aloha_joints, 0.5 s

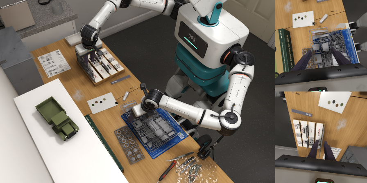R joints 108 27 -113 65 -84 94 -60, 581 -297 175, 0 -31 -95, 100 6 -2, 24. L joints 82 40 -84 96 -89 73 -36, 501 104 88, 7 -32 -95, -100 0 -7, 90. Torso joints 289. Base. Camera 856 643 1127, -33 -52 -79, -86 51 2
[1.430, 0.691, -1.473, 1.672, -1.547, 1.283, -0.625, 0.70, 1.893, 0.478, -1.979, 1.140, -1.462, 1.642, -1.049, 0.19, 0.289, 0.000, 0.000, 0.000]

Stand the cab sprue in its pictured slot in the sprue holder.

[1.592, 0.625, -1.527, 2.019, -1.879, 1.287, -0.536, 0.66, 1.924, 0.344, -1.799, 0.885, -1.161, 1.858, -0.972, 0.19, 0.289, 0.000, 0.000, 0.000]
